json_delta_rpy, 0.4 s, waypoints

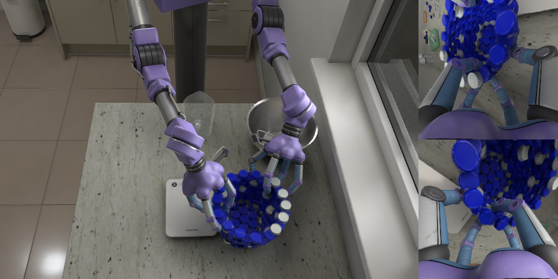R 860 -306 938, 38 23 -90, 85 -45 25, 118, tips 0 -67 178, 22 -2 177, 0 70 178, -18 -1 175. L 864 -111 929, 46 -53 -71, -86 -47 -21, 92, tips 0 73 179, 27 1 178, -5 -38 178, -9 0 169. Camera 1388 -645 2071, -54 30 -79, 44 90 4

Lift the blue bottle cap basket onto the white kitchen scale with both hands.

{"right": {"position": {"x": -120.7, "y": -34.9, "z": 18.5}, "rotation": {"roll": 0.3, "pitch": 0.2, "yaw": -21.0}, "grip": 0.53, "thumb": {"thumb_x": 0.0, "thumb_y": 7.0, "thumb_z": -0.7}, "index": {"index_x": -20.0, "index_y": 6.0, "index_z": -12.0}, "middle": {"middle_x": -2.0, "middle_y": -22.0, "middle_z": -3.0}, "ring": {"ring_x": 13.6, "ring_y": 4.2, "ring_z": -7.9}}, "left": {"position": {"x": -52.5, "y": -47.2, "z": 19.4}, "rotation": {"roll": -0.4, "pitch": -0.1, "yaw": -19.4}, "grip": 0.40, "thumb": {"thumb_x": 0.0, "thumb_y": -17.3, "thumb_z": -1.8}, "index": {"index_x": -21.3, "index_y": -0.8, "index_z": -11.4}, "middle": {"middle_x": 4.9, "middle_y": 21.5, "middle_z": -9.0}, "ring": {"ring_x": 1.7, "ring_y": 0.0, "ring_z": -0.9}}}
